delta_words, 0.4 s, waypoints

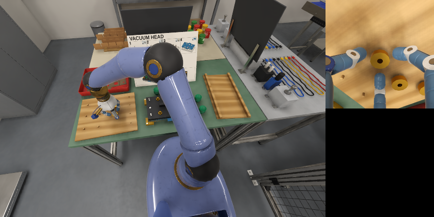R -271 601 351, 0 100 0, -61 -1 79, 43, tips 0 -30 147, 26 14 146, -25 15 146. Base. Head -9 57. Camera 635, 0 84 54, 100 0 0

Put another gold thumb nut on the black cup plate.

R down 6 tipaway 0 close 1t500502500i498499500m502499500 B500500500 E500499
